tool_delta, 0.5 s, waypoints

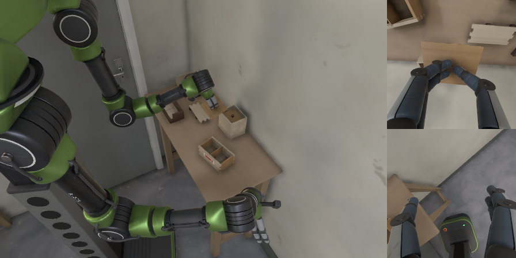R 194 832 377, 42 91 4, -13 11 -99, 126, tips 0 -75 146, 12 74 147, -12 74 147. L 57 829 938, 32 94 15, -40 -1 92, 3, tips 0 11 145, 12 -8 146, -12 -10 147. Base. Camera 1005, -3 73 69, 100 4 0

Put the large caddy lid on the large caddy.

R500500500 L421465536500539493497t500495499i500504499m500505498 B500500500
